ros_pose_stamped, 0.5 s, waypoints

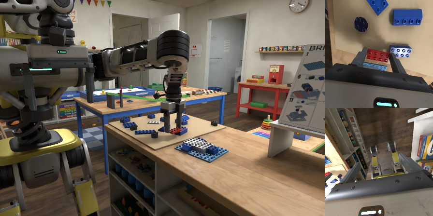R 279 20 1049, 0 0 -100, 0 -100 0, 110. L 137 482 851, 0 0 -100, -11 99 0, 63. Base. Camera 782 -104 1144, -75 61 -23, 63 78 1
right_pose: {position: {x: 0.2790, y: 0.0196, z: 1.0488}, orientation: {x: -1.000, y: 0.000, z: 0.000, w: 0.000}}
right_gripper: {position: 0.1100}
left_pose: {position: {x: 0.1375, y: 0.4823, z: 0.8506}, orientation: {x: -0.054, y: 0.999, z: 0.001, w: 0.001}}
left_gripper: {position: 0.0630}
base: {forward: 0.0000, left: 0.0000, turn_left: 0.000}

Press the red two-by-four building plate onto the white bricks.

right_pose: {position: {x: 0.2786, y: 0.0198, z: 1.0486}, orientation: {x: -1.000, y: 0.000, z: 0.000, w: 0.000}}
left_pose: {position: {x: 0.1370, y: 0.4821, z: 0.8507}, orientation: {x: -0.054, y: 0.999, z: 0.001, w: 0.002}}
left_gripper: {position: 0.0529}
base: {forward: 0.1009, left: 0.0000, turn_left: 0.000}
